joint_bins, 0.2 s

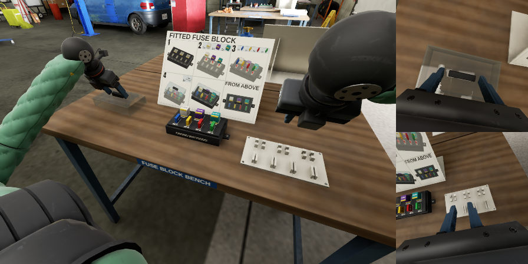R joints 105 27 -79 139 -106 98 98, 518 45 182, 60 13 -79, 21 -98 0, 26. L joints -19 61 50 122 -111 101 16, 517 712 59, 45 7 -89, 16 -99 0, 80. Torso joints 488. Camera 129 52 408, 65 42 -63, 55 -84 0

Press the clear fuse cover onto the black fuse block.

128 128 128 128 128 128 128 60 128 128 128 128 128 128 128 185 128
